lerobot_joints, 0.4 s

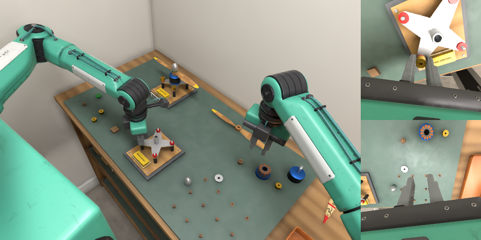R joints 82 48 -73 107 88 -102 59, 563 -238 215, -1 0 -100, -2 -100 0, 25. L joints 84 38 -97 122 80 -84 -135, 449 115 86, 0 0 -100, -65 -76 0, 19. Torso joints 681. Base. Camera 109 -305 769, 54 40 -74, 61 -79 1
{"right_j1.pos": 82.4, "right_j2.pos": 47.8, "right_j3.pos": -73.2, "right_j4.pos": 106.8, "right_j5.pos": 88.3, "right_j6.pos": -102.4, "right_j7.pos": 59.4, "right_grip.pos": 22, "left_j1.pos": 83.6, "left_j2.pos": 37.8, "left_j3.pos": -97.0, "left_j4.pos": 122.2, "left_j5.pos": 79.7, "left_j6.pos": -83.7, "left_j7.pos": -135.3, "left_grip.pos": 17, "t1.pos": 680.6, "forward.pos": 0.0, "left.pos": 0.0, "turn_left.pos": 0.0}

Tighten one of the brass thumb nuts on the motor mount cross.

{"right_j1.pos": 82.4, "right_j2.pos": 47.8, "right_j3.pos": -73.2, "right_j4.pos": 106.8, "right_j5.pos": 88.3, "right_j6.pos": -102.4, "right_j7.pos": 59.4, "right_grip.pos": 22, "left_j1.pos": 84.1, "left_j2.pos": 37.9, "left_j3.pos": -97.4, "left_j4.pos": 122.2, "left_j5.pos": 80.0, "left_j6.pos": -83.5, "left_j7.pos": -147.1, "left_grip.pos": 26, "t1.pos": 680.7, "forward.pos": 0.0, "left.pos": -0.1, "turn_left.pos": 0.0}
